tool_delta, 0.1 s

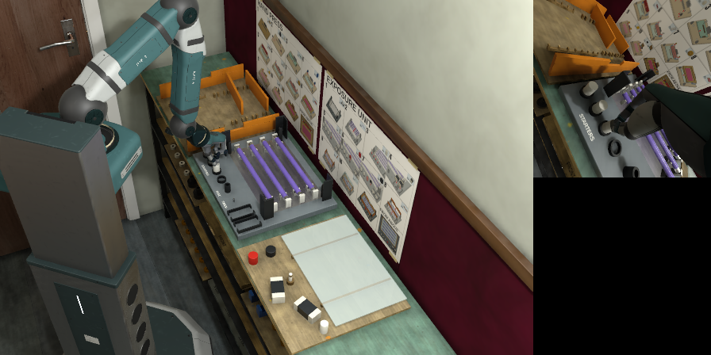R -156 1333 1506, 7 100 -5, 68 -1 73, 0, tips 15 38 124, 17 49 125, 6 44 68. Base. Camera 2225, 0 68 73, 100 0 0

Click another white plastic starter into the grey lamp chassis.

R501498510501500500501t501508498i501494498m500500500 B500500500
